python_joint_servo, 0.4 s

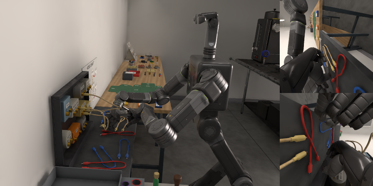R joints 36 19 -39 81 75 -57 -109, 539 -17 868, 65 31 -69, -44 90 0, 10, tips 18 29 107, 17 65 108, 7 43 74, -10 40 66, -21 39 60. L joints 49 29 -82 110 25 -38 -27, 418 -58 876, 70 -15 -70, 21 98 0, 9, tips 18 -29 106, 18 -64 108, 7 -43 74, -10 -40 66, -22 -39 60. Torso joints 351. Base. Camera 326 1339 1513, 2 -96 -29, -100 -3 4
right.servo_j([0.620, 0.333, -0.672, 1.408, 1.302, -0.992, -1.905])
right.gripper.move(0.010)
right.move_thumb(0.018, 0.029, 0.107)
right.move_index(0.017, 0.065, 0.108)
right.move_middle(0.007, 0.043, 0.074)
right.move_ring(-0.010, 0.040, 0.066)
right.move_little(-0.021, 0.039, 0.060)
left.servo_j([0.862, 0.504, -1.440, 1.913, 0.437, -0.665, -0.464])
left.gripper.move(0.009)
left.move_thumb(0.018, -0.029, 0.106)
left.move_index(0.018, -0.064, 0.108)
left.move_middle(0.007, -0.043, 0.074)
left.move_ring(-0.010, -0.040, 0.066)
left.move_little(-0.022, -0.039, 0.060)
torso.move(0.351)
base.move(0.000, 0.000, 0.000)

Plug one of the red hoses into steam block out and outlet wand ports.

right.servo_j([0.596, 0.337, -0.672, 1.451, 1.244, -0.952, -1.832])
right.move_index(0.017, 0.064, 0.108)
right.move_middle(0.006, 0.044, 0.074)
right.move_little(-0.021, 0.039, 0.059)
left.servo_j([0.868, 0.580, -1.445, 1.946, 0.465, -0.626, -0.483])
left.move_middle(0.006, -0.043, 0.074)
left.move_little(-0.021, -0.039, 0.060)
